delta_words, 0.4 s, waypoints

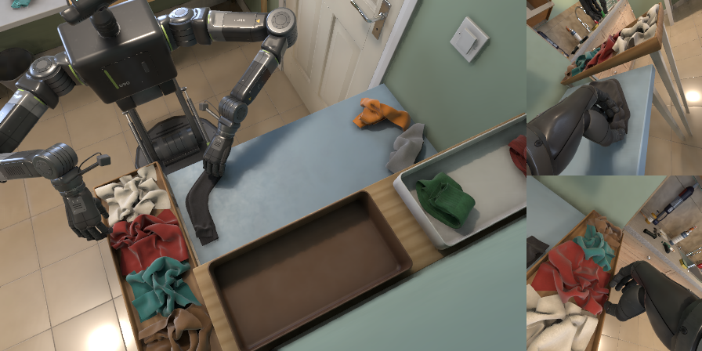R -465 881 241, 2 100 -3, 32 -4 -95, 30, tips 15 24 124, 21 69 125, 4 69 125, -12 70 122, -28 72 110. L -198 1023 478, -9 98 -16, 47 19 86, 30, tips 14 -20 125, 21 -66 125, 4 -65 125, -13 -65 122, -27 -67 109. Base. Camera 1043, -3 92 40, 100 3 0

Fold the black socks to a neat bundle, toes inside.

R near 1t500500500i500500500m500500500r500500500l500500500 L left 3 down 5 near 5 tipnear 4 tipleft 2 close 15t501492500i500508500m500508500r500510500l500508500 B500500500
